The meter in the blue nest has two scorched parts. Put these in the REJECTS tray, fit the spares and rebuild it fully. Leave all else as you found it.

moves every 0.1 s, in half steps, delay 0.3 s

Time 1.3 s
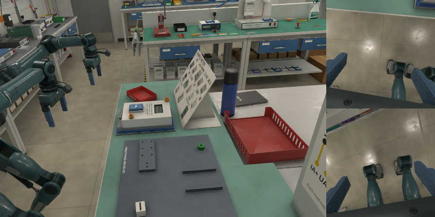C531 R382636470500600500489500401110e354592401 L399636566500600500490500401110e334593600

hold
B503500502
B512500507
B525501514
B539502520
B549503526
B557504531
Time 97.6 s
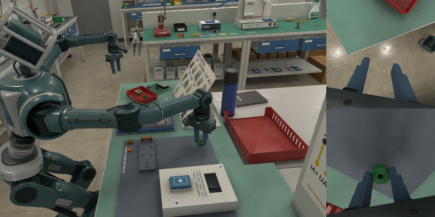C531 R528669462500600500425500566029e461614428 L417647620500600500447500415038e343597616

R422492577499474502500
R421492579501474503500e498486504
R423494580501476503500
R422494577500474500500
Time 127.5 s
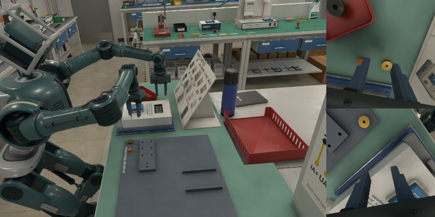C531 R456655496501600500407501537036e445603422 L487665567500600500599500512037e415601583

R485534445498422500500 L504506494500482498500
R486540455498436500500e486518455
R491540474498462500500
R497530490500484500500 L502500500
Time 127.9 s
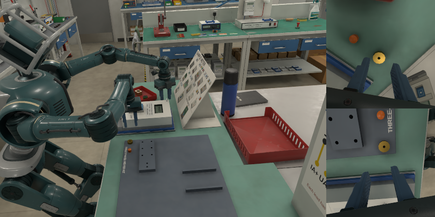C531 R452660483501600501403501475036e442608408 L492669562500600500585500553037e420605575

R500518498
hold
hold
hold
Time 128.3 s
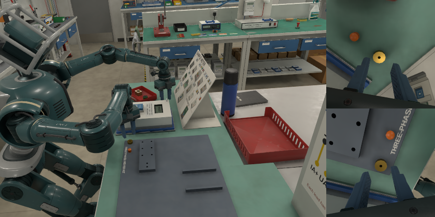C531 R450668477501600500416501446036e441612402 L493669562501600501584499555037e420604576

R500508500 L498508500
R500518500 L496518500
R500530500 L496532500
R500534500 L496538500
R500532500500498500500 L498534500
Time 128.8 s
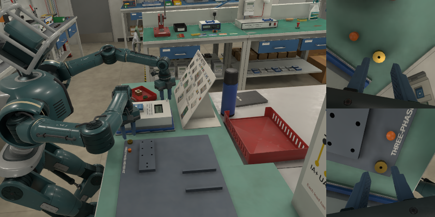C531 R450669476501600500416501446036e441612402 L493670562501600501584499555037e420605576

R500524500500498500500 L500524500
L500514500
R500504500
hold
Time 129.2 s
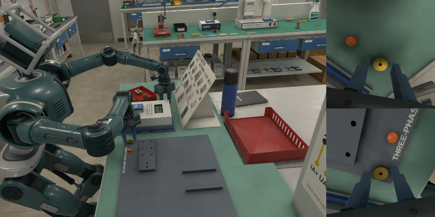C531 R451675476501600500416501445036e441616402 L492677562501600501584499555037e420608577

R500500500500500500464 L500498500500500500463
hold
hold
hold
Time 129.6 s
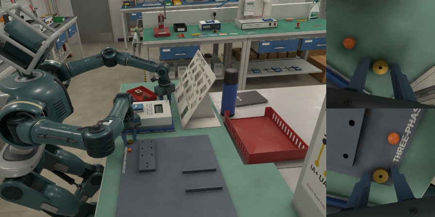C531 R450677476501600500416501445036e441616402 L492679562501600501584499555037e420609577

hold
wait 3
R500488500 L500490500
R500470502500496500500 L500476498
R501446512500476500500 L500454494
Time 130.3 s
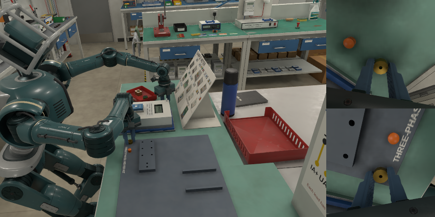C531 R450677476501600500416501445023e441617402 L492678562501600501584499555023e420609577

R501432522500452500500 L501436486e499464488
R502436532500428500500 L504424470
R502448540500412500500 L504420454
R502456542500406500500 L507420444
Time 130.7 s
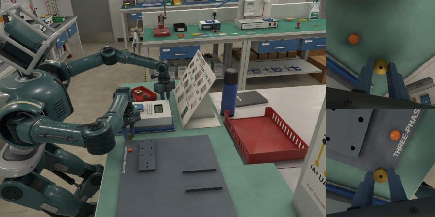C531 R451669478501600500423501436023e441614403 L492672561501600501584499555023e420607577

R502460542500406500500e510480545 L507422440
R502460544500404500500 L505428442
R502460544500404498500 L505438450
R504460544500404498500 L504454464
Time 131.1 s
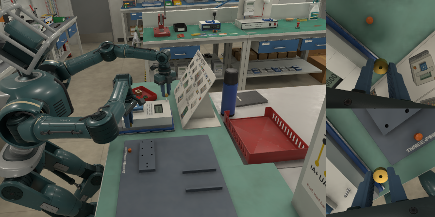C531 R451658486500600500475500403023e443610410 L493655551501600501584499555023e420599571

R504462540500406500500 L503472476
R502464540500410500500
R502466536500418500500 L500498498
R501474528500438498500
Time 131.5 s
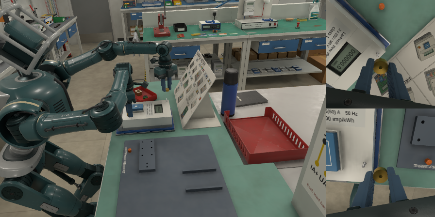C531 R451650495501600500542500409023e445606420 L494644542501600501584499555023e422595561

R501484518500462500500
R502494506500482500500
hold
hold
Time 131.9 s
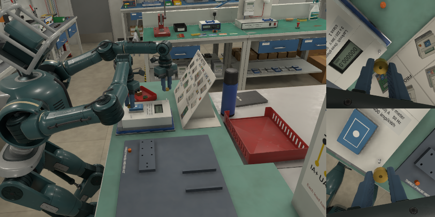C531 R451644502501600500582500442023e445605428 L494643541501600501584499555023e422595560

hold
R500508502 L498512500
R500518502 L496528500
R500534500 L496548500e499508514
R500546500 L498558500e501514512
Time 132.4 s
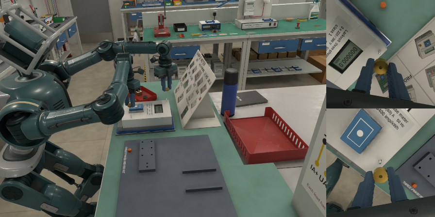C531 R452643502500600500584500446023e445604429 L494643541501600501584499555023e422595560

R500548500 L500550500e503516510
R500540500 L500534500e502512508
R500528498 L500514500
R500520500
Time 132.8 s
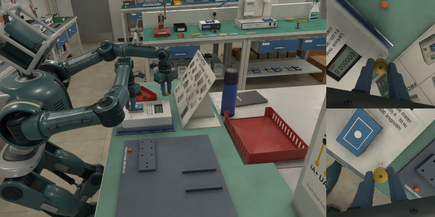C531 R452650502500600500584500446023e446608429 L494651541501600501584499555023e422596563

R500512500 L500500500
hold
hold
hold
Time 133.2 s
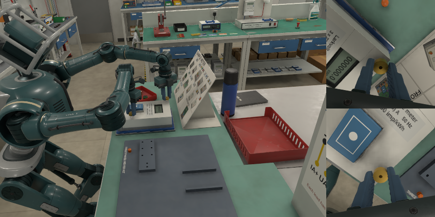C531 R452655502501600500584500446023e446611428 L494656541501600501584499555023e422598564

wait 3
L502500502
hold
L502500500
hold
hold
R500500500 L502506500
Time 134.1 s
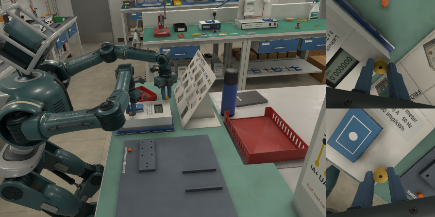C531 R452655502501600501584500446023e446611428 L494656541501600501584499555023e422598564

R500486500 L502510500
R500460500 L500512500
R500440500 L500510502
R500446500
R500462500
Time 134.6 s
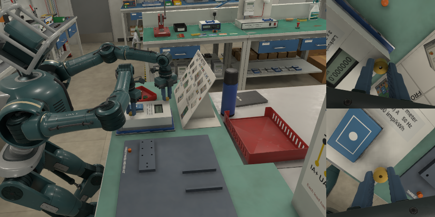C531 R452655502500600500584500446023e446610428 L494657541500600501584499555023e423599563

R500482500
hold
hold
hold
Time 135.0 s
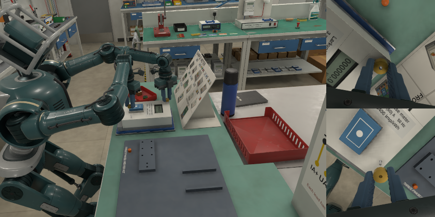C531 R452644502501600500584500446023e446605429 L494658541501600500584499555023e423599564

hold
hold
R502502502
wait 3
R500514500
R500530500e500504494
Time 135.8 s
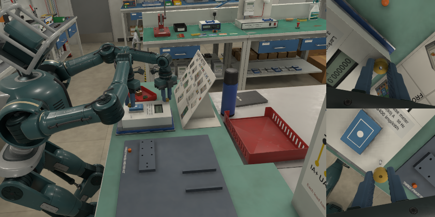C531 R452644503500600500584500446023e445605430 L494658541501600500584499555023e423599564

R500548500e502516494
R500554500
R500550500
R500532500
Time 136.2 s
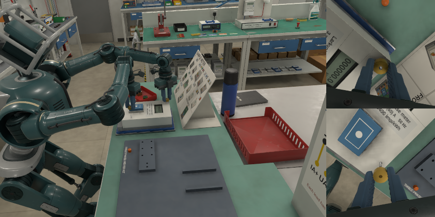C531 R452648503501600500584500446023e446606429 L494658541501600500584499555023e423599564

R500516500
hold
hold
R500508500
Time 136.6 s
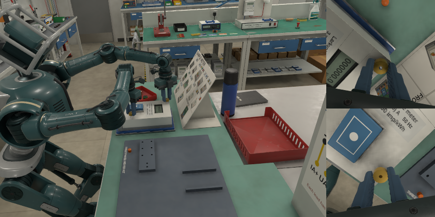C531 R452655503501600501584500446023e446610429 L494658541501600500584499555023e423599564

R500506500
R504506500
R506506498
R506506500
R504506502
hold
R500506504
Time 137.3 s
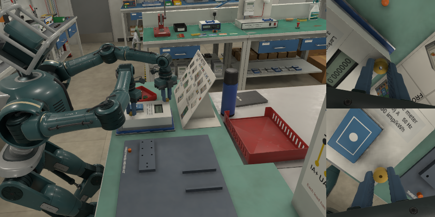C531 R452655503500600500584500446023e446610429 L494658541501600500584499555023e423599564

R498506504
hold
R496506502
R494506502
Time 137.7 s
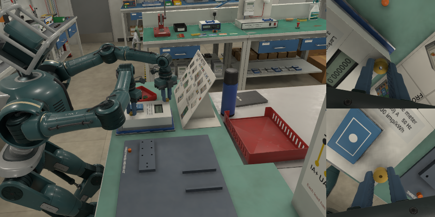C531 R452655503501600500584500446023e446610429 L494658541501600501584499555023e423599564

hold
R496506500
R496506498
hold
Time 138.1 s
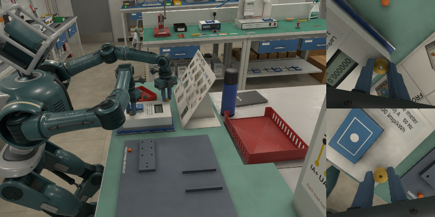C531 R452655503501600500584499446023e446610429 L494658541501600500584499555023e423599564

R496506496
hold
R498506494
R500506494
R502506494
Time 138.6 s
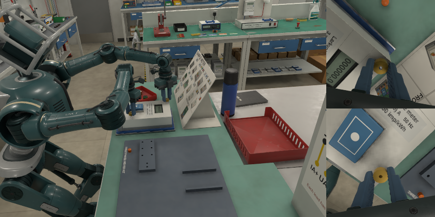C531 R451655503501600501584499446023e446610429 L494658541501600500584499555023e423599564

hold
R504500498
hold
R506500500
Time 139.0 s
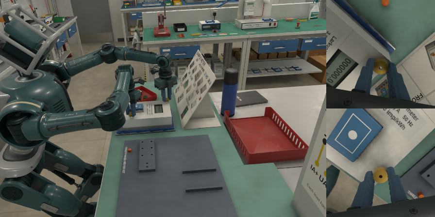C531 R451656502501600501584500446023e446610428 L494658541501600500584499555023e423599564

hold
R506500500
R506500502
R504500502
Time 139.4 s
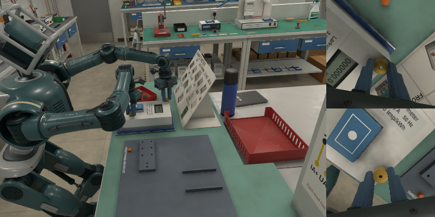C531 R452656502500600501584500446023e446610428 L494658541501600500584499555023e423599564

R502500502
R502502502
R502504502
hold
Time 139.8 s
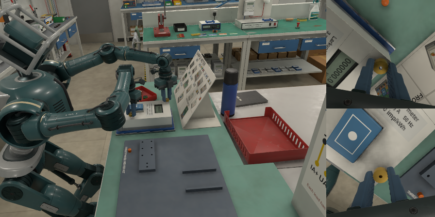C531 R452656502500600500584500446023e446610428 L494658541501600500584499555023e423599564

hold
hold
R502504502
R502510502
R502512502
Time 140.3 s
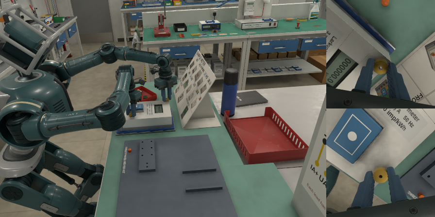C531 R452657502500600500584500446023e446611429 L494658541501600500584499555023e423599564

R502512502
hold
hold
R504504502500544498500 L500502500500546500500
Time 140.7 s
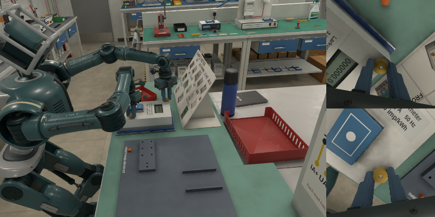C531 R452659502500600500584500446023e446611428 L494658541501600500584499555023e423599564

R504504502500590498500 L500502500502590500500
R504504502500610500500 L500502500502610500500e502504502
R502504502500612500500 L500502500502610500500
R502504502500614498500 L500502500502612500500
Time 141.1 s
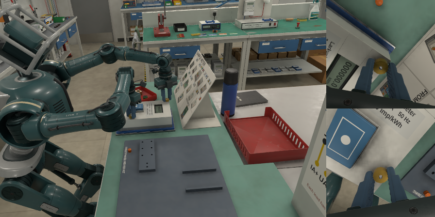C531 R451659502500600500572500430023e446611428 L494658541501600500593499536023e423600564

R502504502500614498500 L500502500502614502500e502506500
R502504502500614500500 L500502500500612502500
R502504502502614500500 L500502500502612502500
R502504504500614500500 L500502500502612502500e502508498
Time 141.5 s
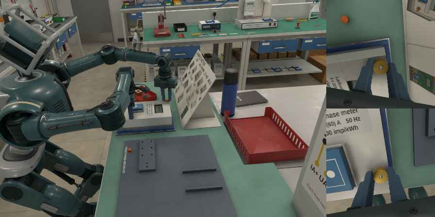C531 R452659502500600500500500400023e446610428 L494658541501600501591499458023e423601565

R502504504500614500500 L500502500502612502500
R502504504500612498500e498488500 L500502500502612500500
R502504504500614498500 L500502500502614500500
R504504504502612498500 L500502500502612502500e502504496
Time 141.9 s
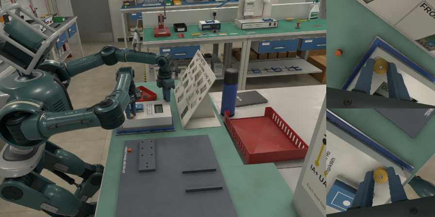C531 R452659502500600500428500431023e446609428 L494658541501600501533500406023e423603566

R504504504502614498500 L500502500502612502500
R504504504502612498500 L500502500502612500500
R504504504500612498500e496484502 L500502500502612500500e502504502
R504504504500614498500 L500502498502612500500
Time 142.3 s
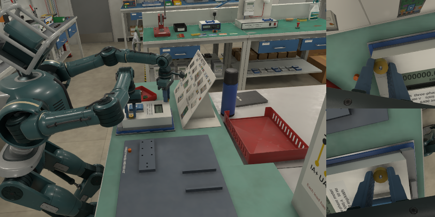C531 R451659502500600500400500504023e446606428 L494658541501600500454501411023e423604566

R504504504500614498500 L500502498502612500500
R504504504500614498500 L500502498502612500500e500500500
R504504502500614498500 L500502498502614500500
R504504502500614498500 L500502498502612500500
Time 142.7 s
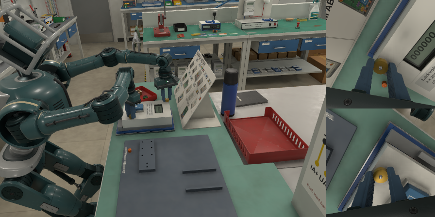C531 R451659502500600500433500575023e445604428 L494658541501600500404501471023e423605566

R504504502500614498500 L500502498500612502500
R504504502500614498500 L500502498500612502500e500502498
R504504502500612498500 L500502498500612500500
R504504502500614498500e494478504 L500502498502614500500
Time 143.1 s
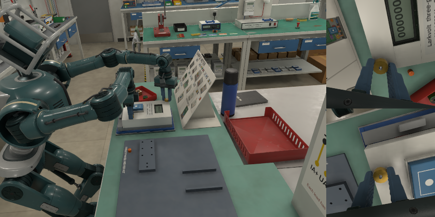C531 R451659502500600500508500600023e445601428 L494658541501600501413501549023e423606567

R504504502500608498500 L500502500502606500500
R504504502500570500500 L500502498500568502500
R504504502500528500510 L500502500500528502510
R504504502500506498508 L500502498500504500508
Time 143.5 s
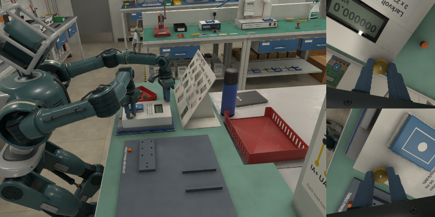C531 R451659502500600500577500564023e444598428 L494658541501600501474500597023e424607567

hold
hold
R500500500500492500500 L500500502500492500500
R500500500500454500500 L500502502500456500500
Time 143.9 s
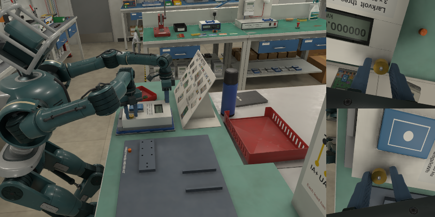C531 R452660503501600500589499546031e443596429 L494658541501600500495500600031e424608567

R500500500500414500500 L500500500500414500500e498492498
R500500500500394500500 L500500500500394500500
R500500500500390500500 L500498500500390500500
R500500500500390500500 L500500500498388500500e500494498
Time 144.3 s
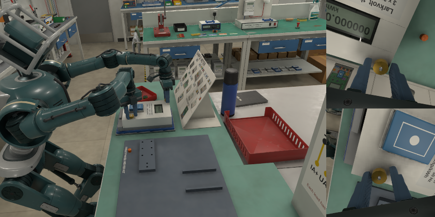C531 R452659503501600500577499564031e443597429 L494659541501600500474500597031e424608567

R500500500500388500500 L500500500498386500500
R500500500500386500500 L500500500500388500500
R500500500500388500500 L500500500500388500500
R500500500500388500500e502508500 L500502500498388500500e500492498
